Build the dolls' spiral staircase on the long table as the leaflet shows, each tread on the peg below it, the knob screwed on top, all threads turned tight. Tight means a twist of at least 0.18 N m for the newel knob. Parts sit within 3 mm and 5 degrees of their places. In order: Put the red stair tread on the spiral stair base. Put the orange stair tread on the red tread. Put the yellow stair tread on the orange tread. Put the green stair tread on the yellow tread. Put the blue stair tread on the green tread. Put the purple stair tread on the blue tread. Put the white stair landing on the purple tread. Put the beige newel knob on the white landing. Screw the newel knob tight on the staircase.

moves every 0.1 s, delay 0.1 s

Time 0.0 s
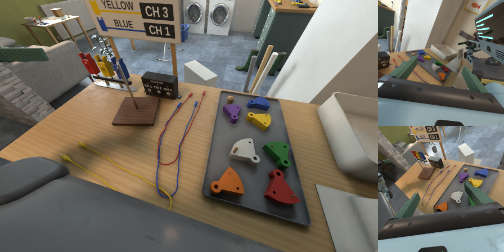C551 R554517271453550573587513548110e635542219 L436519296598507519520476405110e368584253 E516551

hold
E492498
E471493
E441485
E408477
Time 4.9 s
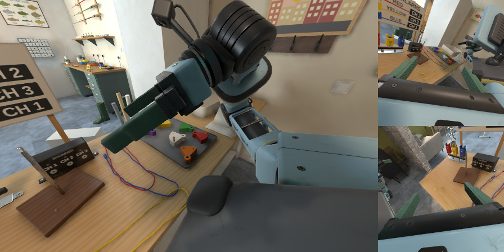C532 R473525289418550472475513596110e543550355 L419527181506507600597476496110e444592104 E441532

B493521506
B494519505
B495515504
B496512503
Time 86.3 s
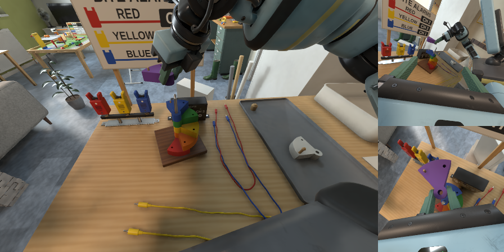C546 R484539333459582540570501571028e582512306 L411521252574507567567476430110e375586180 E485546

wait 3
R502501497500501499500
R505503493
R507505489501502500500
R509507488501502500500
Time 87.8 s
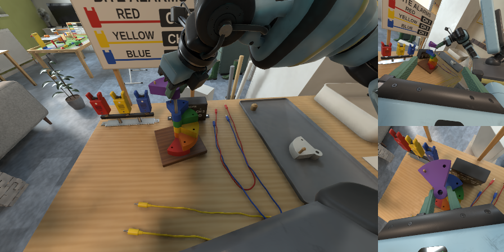C546 R488546327462583541573499569028e585514306 L411521252574507567567476430110e375586180 E485546

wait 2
R500503500
R500507500
R500515500e502504501
R500521500e503508502
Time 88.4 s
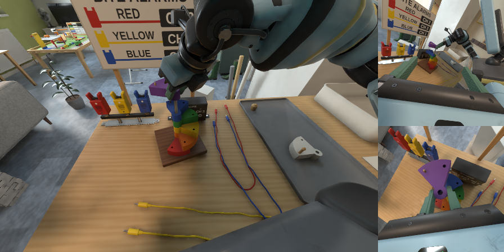C546 R488548327462583541573499569028e585515306 L411521252574507567567476430110e375586180 E485546

R500524501e501511503
R500524501e502512503
R500518500e500508502
R500513500e501505501
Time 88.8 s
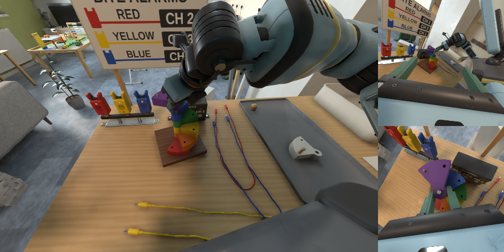C546 R488558327462583541573499569028e586519307 L411522252574507567567476430110e375587180 E485546

R500508500
R500505501
hold
hold
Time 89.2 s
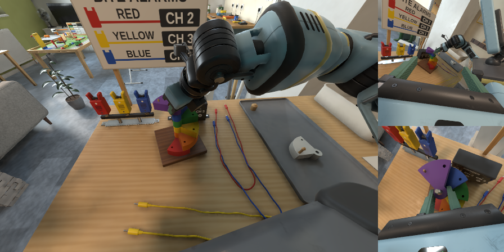C546 R488561327461582541573500569028e586521307 L411521252574507567567476430110e375586180 E485546

R500504501500500499523
hold
R499501500500500500500
hold
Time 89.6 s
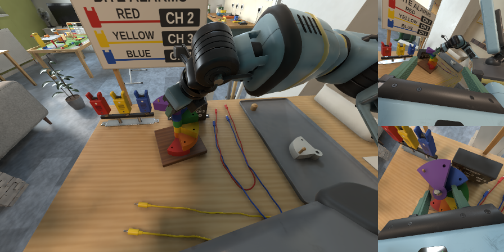C546 R488562327462583541573499569051e586521307 L411521252574507567567476430110e375586180 E485546

hold
hold
hold
R504495497
R509489492500500500504
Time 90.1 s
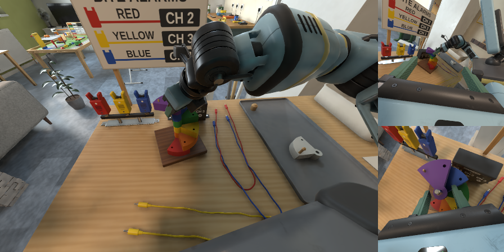C546 R488562327462583541573499569051e586521307 L411521252574507567567476430110e375586180 E485546

R516484489500502500500
R523482489500504500518
R534489498500508500500
R543499509500513499521
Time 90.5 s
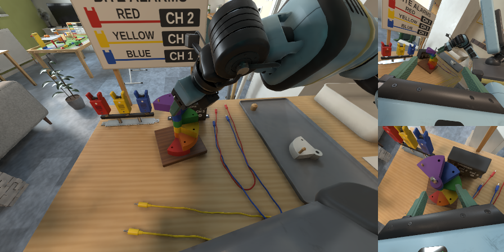C546 R496555323463582543575499566070e592518305 L411521252574507567567476429110e375586180 E485546

R550509518499517499500e534505485
R553515522499519500522e535509483
R555517522499521500500e534514483
R556518519499521499506e532515482
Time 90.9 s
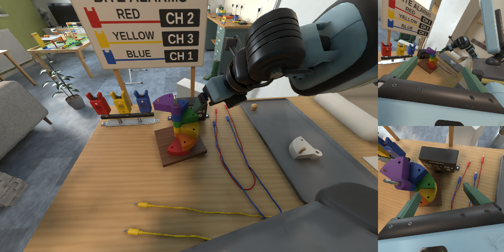C546 R519559330476583550590500544106e607521298 L411521252574507567567476429110e375587180 E485546

R558518513499521499500e533513478
R559517506499521500500e534513474
R560517500500521500500e531514472
R560518497500521499500e529516471
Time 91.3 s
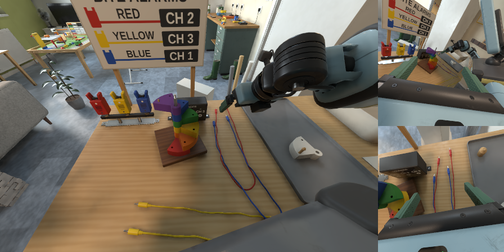C546 R544567335492584554599501514110e621527289 L411521252574507567567476430110e375586180 E485546

R560517494499521500500e529516467
R558517490499520500500e526514465
R557516484499520500500
R556515479499519500500
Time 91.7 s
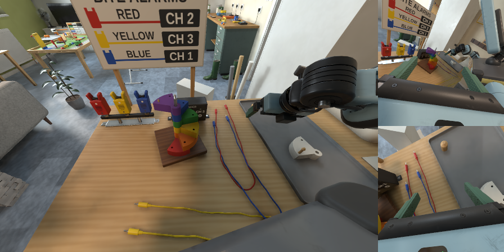C546 R570575332509584553599500483110e634534274 L411522252574507567567476430110e375587180 E485546

R554515475499518500500
R554515473499518499500
R552514473499517499500
R546513476500515500500
